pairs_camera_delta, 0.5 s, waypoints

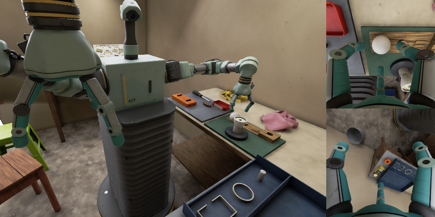R -144 27 277, -3 89 46, 83 -23 50, 142, tips 0 -82 147, 71 41 147, -71 41 147. L 428 -4 910, -3 89 46, 89 23 -40, 77, tips 0 47 147, 40 -24 146, -40 -23 146. Base. Camera 489, 3 -89 -46

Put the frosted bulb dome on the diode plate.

R: position x=+0 y=+0 z=+0 | L: position x=+0 y=+15 z=+7 rotation rx=+0.0 ry=-0.1 rz=+0.1 grip=-2 thumb thumb_x=+0 thumb_y=-2 thumb_z=+0 index index_x=-2 index_y=+1 index_z=+0 middle middle_x=+2 middle_y=+1 middle_z=+0 | base forward=+0 left=+0 turn_left=+0.0
